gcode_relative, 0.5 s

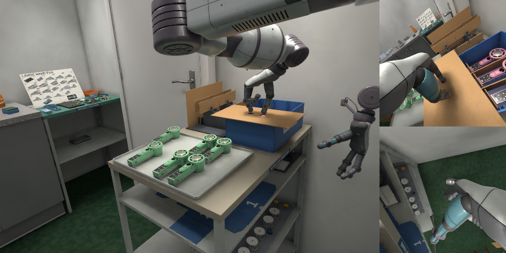R 302 -120 789, 39 72 -58, -41 -42 -81, 119, tips 21 -14 152, 30 130 154, 6 130 155. L 549 12 970, 3 0 -100, -95 -30 -3, 18, tips 21 -31 153, 22 -85 155, 9 -54 92. Base. Camera -59 763 1237, 78 -54 -33, -58 -81 -7

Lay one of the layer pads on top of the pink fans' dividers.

T2 G91 G1 X-0.4 Y1.1 Z-17.2 A0.2 B0.2 C0.3 S18.0
T2 M100 (thumb) -0.2 0.9 -0.2
